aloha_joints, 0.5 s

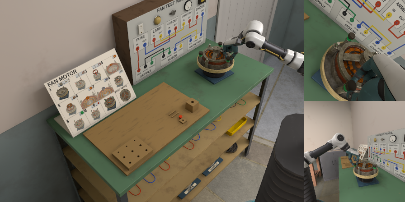R joints 18 53 104 39 -81 28, 495 -493 155, 0 0 -100, 95 -31 0, 6, tips 13 32 123, 15 63 125, 7 43 68, -9 40 60, -21 39 55. Torso joints 344. Base. Camera 212 905 1098, 36 -65 -67, -89 -45 -4
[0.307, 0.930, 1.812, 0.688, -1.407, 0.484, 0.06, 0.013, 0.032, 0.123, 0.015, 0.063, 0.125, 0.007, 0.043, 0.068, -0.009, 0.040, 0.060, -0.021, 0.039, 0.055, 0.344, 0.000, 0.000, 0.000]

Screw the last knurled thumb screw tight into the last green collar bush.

[0.544, 0.525, 1.664, -0.066, -1.822, 0.920, 0.00, 0.019, 0.059, 0.112, 0.021, 0.034, 0.112, 0.007, 0.043, 0.064, -0.010, 0.041, 0.057, -0.021, 0.041, 0.051, 0.344, 0.000, 0.000, 0.000]
